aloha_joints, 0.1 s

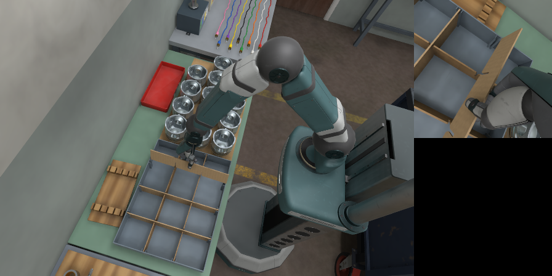R joints -5 40 120 15 16, 445 60 124, -53 12 -84, 83 -15 -55, 0, tips 36 54 117, 19 42 116, 5 43 114. Torso joints 766. Base. Camera 391 491 1069, 3 -51 -86, -96 -27 12
[-0.093, 0.706, 2.101, 0.263, 0.283, 0.00, 0.036, 0.054, 0.117, 0.019, 0.042, 0.116, 0.005, 0.043, 0.114, 0.766, 0.000, 0.000, 0.000]

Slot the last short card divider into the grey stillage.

[-0.098, 0.716, 2.123, 0.193, 0.245, 0.00, 0.030, 0.059, 0.117, 0.020, 0.036, 0.112, 0.005, 0.043, 0.114, 0.766, 0.000, 0.000, 0.000]
